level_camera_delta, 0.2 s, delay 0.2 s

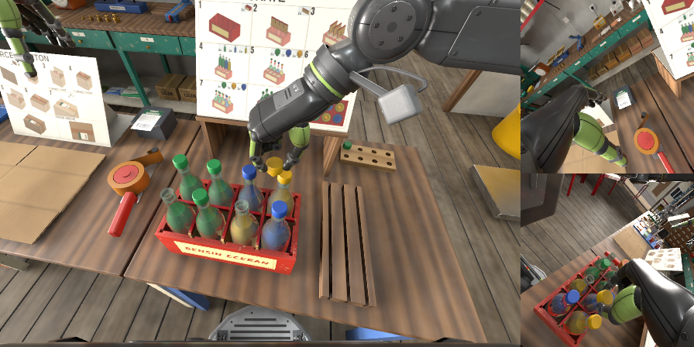R 24 278 237, 0 100 1, -100 0 -9, 13, tips 15 27 124, 15 64 126, 6 45 63, -10 42 56, -22 42 51. L -386 184 424, 0 100 0, 1 0 -100, 96, tips 15 12 123, 21 -106 124, 4 -106 125, -13 -107 122, -28 -104 102. Base. Head 0 52. Camera 600, 0 79 62, 100 0 0

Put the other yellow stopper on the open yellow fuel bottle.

R441515472500483501487t501514497i502486496m500500500r500500500l500500500 L499500500 B500500500 E500500
